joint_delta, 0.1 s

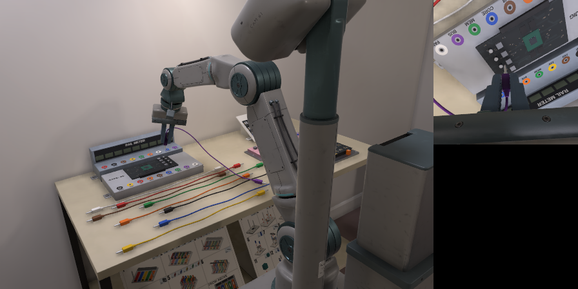R joints -3 22 3 81 4 60 27, 648 71 130, 28 11 -95, 37 91 21, 11. Torso joints 298. Base. Camera -393 517 570, 78 -49 -39, -55 -84 -5

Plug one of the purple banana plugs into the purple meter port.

R517516498485471449426489
